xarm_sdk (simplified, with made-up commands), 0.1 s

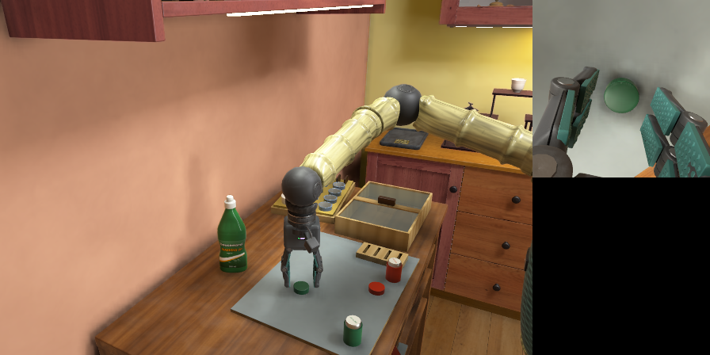R 636 189 805, -1 0 -100, 86 50 -1, 55. Camera 224 939 1408, 52 -77 -38, -83 -55 -2
arm.set_servo_cartesian([636.3, 189.0, 804.5, -179.5, -0.2, 120.3])
arm.set_gripper_position(416)

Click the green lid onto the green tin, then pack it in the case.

arm.set_servo_cartesian([636.4, 188.9, 801.3, -179.5, -0.2, 120.3])
